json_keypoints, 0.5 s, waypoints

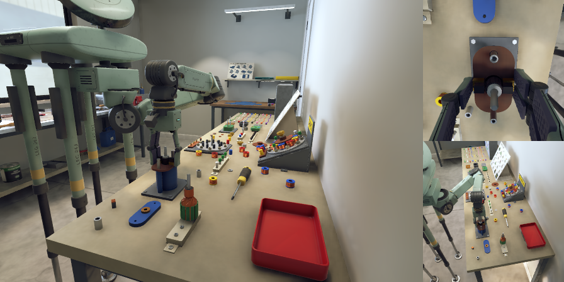R 493 -124 97, 0 0 -100, -100 -9 0, 58. Base. Camera 872 -671 331, -38 89 -26, 92 39 1
{"arm": {"points": [492.7, -123.7, 216.8, 531.7, -120.3, 96.9, 454.3, -127.5, 96.8]}, "base": [0.0, 0.0, 0.000]}

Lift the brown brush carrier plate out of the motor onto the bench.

{"arm": {"points": [499.9, -123.9, 288.1, 536.0, -120.8, 168.2, 464.5, -127.4, 168.0]}, "base": [-0.1, 0.0, 0.000]}
